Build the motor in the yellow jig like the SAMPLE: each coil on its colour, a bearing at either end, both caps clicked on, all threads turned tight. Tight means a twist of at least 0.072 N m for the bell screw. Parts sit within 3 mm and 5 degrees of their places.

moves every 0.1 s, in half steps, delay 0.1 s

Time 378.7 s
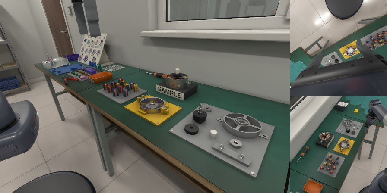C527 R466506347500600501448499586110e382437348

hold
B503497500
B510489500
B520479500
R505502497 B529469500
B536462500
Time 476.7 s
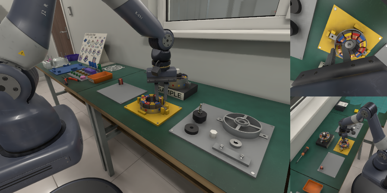C527 R513575387499600500400499501023e463453361

hold
hold
hold
R501500498500500500510
R501500498500500500507
hold
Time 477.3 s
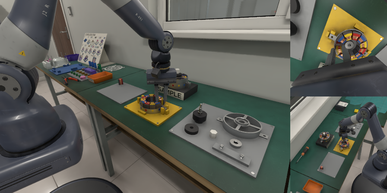C527 R513576387499600500400499501026e463454361

R498498499
R498494499
R498480499
R498464499
R494454506500498500500
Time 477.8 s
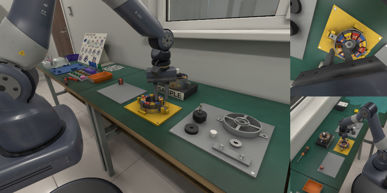C527 R513573387499600500400499501030e462453360

R485456518500494500500
R471472537500490500500
R460492552500484500500
R444502574500476500500
R430506591500472500500
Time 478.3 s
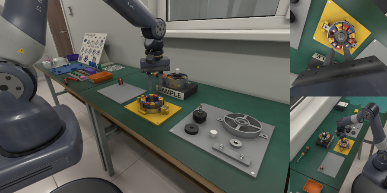C527 R504566399500600500401500488030e454449363

R420508600500468500500
R420508602500468500500
R422508603502468501500
R421510604501466503500
R419510606501466503500
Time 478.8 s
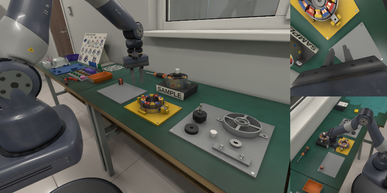C527 R485569425500600500407500462030e448451375

R419510606502466501500
R422508603502468501500
R428508596502470501500
R438508579502474501500
R450506563502480501500
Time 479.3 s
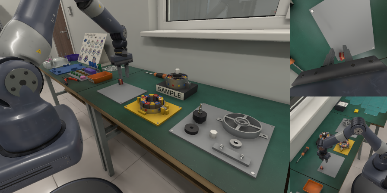C527 R465571452499600499423499437030e440459390

R467504542502488501500
R481502525502492501500
R492500510
hold
R501498498500500500500
